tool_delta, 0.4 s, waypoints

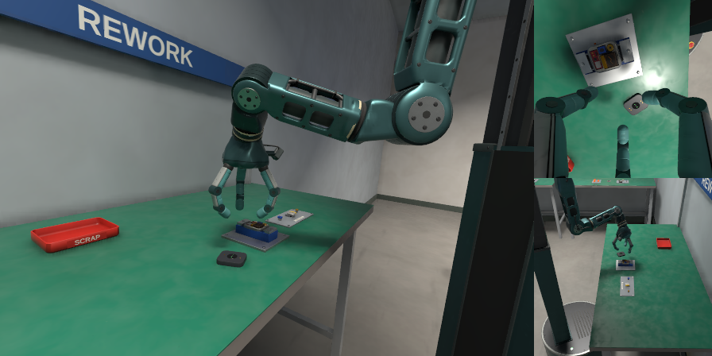R -41 151 515, 0 100 0, 21 0 -98, 70, tips 0 -50 153, 34 20 147, -34 20 147. Base. Camera 1036, 1 15 99, 100 -7 0

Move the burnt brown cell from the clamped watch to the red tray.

R513486500500500482474t500518485i490494489m510494489 B500500500
